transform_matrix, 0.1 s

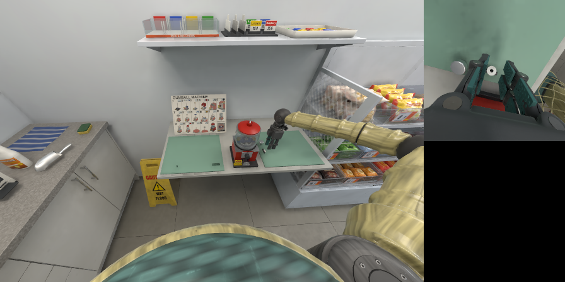R 684 -566 76, 0 0 -100, -98 18 0, 30. Base. Head -14 44. Camera 130 -21 760, 70 -17 -70, -24 -97 0
matrix: -0.175 -0.985 0.000 0.684 -0.985 0.175 0.001 -0.566 -0.001 0.000 -1.000 0.076; gripper: 0.030
base: 0.000 0.000 0.000
head: -0.242 0.768

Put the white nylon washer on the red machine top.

matrix: -0.175 -0.985 0.001 0.683 -0.985 0.175 0.001 -0.565 -0.002 -0.001 -1.000 0.074
